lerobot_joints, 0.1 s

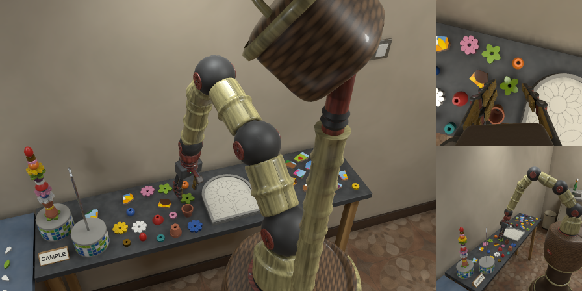R joints 43 42 17 100 7 9 -11, 479 -415 799, 16 -13 -98, -63 -78 0, 63. Torso joints 265. Base. Camera -21 705 2047, 24 -73 -64, -95 -30 -1
{"j1.pos": 43.2, "j2.pos": 41.7, "j3.pos": 17.0, "j4.pos": 100.2, "j5.pos": 6.9, "j6.pos": 9.1, "j7.pos": -11.0, "grip.pos": 47, "t1.pos": 264.8, "forward.pos": 0.0, "left.pos": 0.0, "turn_left.pos": 0.0}

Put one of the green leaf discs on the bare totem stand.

{"j1.pos": 43.4, "j2.pos": 42.8, "j3.pos": 16.7, "j4.pos": 99.7, "j5.pos": 3.7, "j6.pos": 9.3, "j7.pos": -6.6, "grip.pos": 47, "t1.pos": 264.8, "forward.pos": 0.2, "left.pos": 0.1, "turn_left.pos": 0.0}
